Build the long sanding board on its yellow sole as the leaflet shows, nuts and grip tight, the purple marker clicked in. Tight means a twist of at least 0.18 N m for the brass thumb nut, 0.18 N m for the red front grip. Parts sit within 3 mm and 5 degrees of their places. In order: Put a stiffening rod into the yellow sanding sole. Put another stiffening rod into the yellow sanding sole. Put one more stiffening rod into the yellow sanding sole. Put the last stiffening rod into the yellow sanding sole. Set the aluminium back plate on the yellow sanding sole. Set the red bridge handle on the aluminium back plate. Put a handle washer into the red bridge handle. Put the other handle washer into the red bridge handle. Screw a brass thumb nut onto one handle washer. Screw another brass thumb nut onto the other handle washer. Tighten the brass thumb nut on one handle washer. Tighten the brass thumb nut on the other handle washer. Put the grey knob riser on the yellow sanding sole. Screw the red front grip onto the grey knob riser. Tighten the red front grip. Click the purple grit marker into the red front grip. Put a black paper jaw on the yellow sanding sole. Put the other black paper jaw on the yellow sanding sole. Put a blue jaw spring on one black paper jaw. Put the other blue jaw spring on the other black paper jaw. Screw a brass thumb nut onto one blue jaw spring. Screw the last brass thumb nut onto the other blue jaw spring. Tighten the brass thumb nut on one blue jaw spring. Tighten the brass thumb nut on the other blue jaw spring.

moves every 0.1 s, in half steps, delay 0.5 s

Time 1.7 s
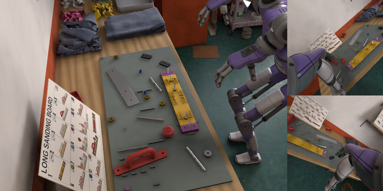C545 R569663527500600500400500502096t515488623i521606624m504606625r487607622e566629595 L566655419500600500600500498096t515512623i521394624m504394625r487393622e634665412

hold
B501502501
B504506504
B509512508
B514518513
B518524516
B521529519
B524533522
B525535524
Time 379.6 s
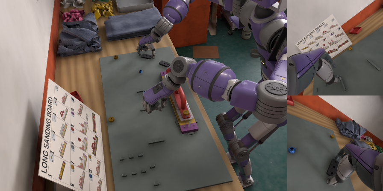C545 R488726559500600500409500541044t515507624i515587625m506544575r490540566e560652602 L497692423500600500598500519016t515475624i515431626m507457574r490460566e578639376

Rt500504500i501495500m500500499r500500499
Rt500509500i501491500m500500497r500500497
Rt500514499i501487499
Ri501487499m500500497r500500497
R500496500t501513498i501485498m501500497r500500497
R502486501m501500497r500500497
R500472500m500500497r500500497
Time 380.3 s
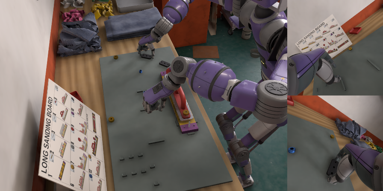C545 R488726559500600500409500541038t515510624i515581625m506544575r490540566e560652602 L497692423500600500598500519016t515475624i515431626m507457574r490460566e578639376

R500462500m500500497r500500497
R500466500
R500482500m500500497r500501497
hold
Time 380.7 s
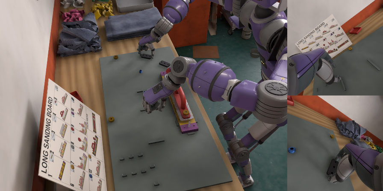C545 R488726559500600500409500541035t515513624i515580625m506544571r490541562e561652602 L497692423500600500598500519016t515475624i515431626m507457574r490460566e578639376

Rm500500497
Rr500501499
R504498491500498500500
R514498478500496500500m500501499r499501499
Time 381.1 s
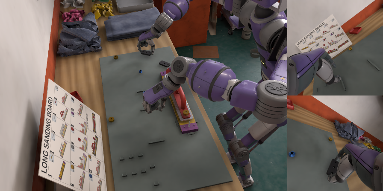C545 R489719559500600500409500541035t515512624i515580625m506544567r490541559e562651603 L497692423500600500598500519016t515475624i515431626m507457574r490460566e578639376

R525494461500494500500
R532490449500490500500
R536486440500484500500
R539484439498480499500
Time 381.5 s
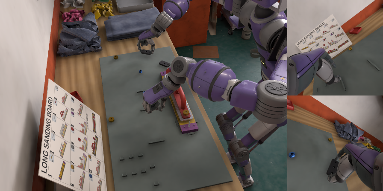C545 R489719559500600500409500541035t515512624i515580625m506544564r490542556e562650603 L497692423500600500598500519016t515475624i515431626m507457574r490460566e578639376

R539480439498476499500e493490497
R538480440498476499500
R535480443498476499500
R535480443498474499500
